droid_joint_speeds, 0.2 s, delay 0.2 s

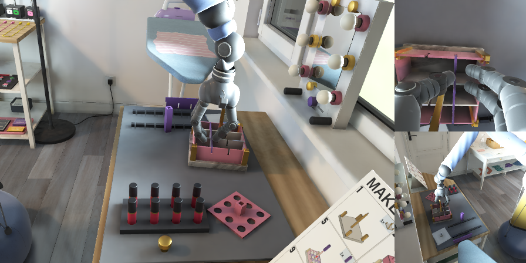R joints -18 125 -34 91 -34 35 -25, 481 -907 860, -2 6 -100, -61 79 6, 15, tips 0 -20 177, 15 18 178, -15 18 178. Torso joints 608. Base. Camera -219 -1343 1337, 71 49 -50, 61 -78 11

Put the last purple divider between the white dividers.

[0.29, 0.06, 0.10, 0.33, -0.23, -0.11, 0.79, 0.88, 0.000, 0.000, 0.000, 0.000, 0.000, 0.000, 0.000, 0.000, 0.000, 0.005, 0.000, 0.000, 0.00]
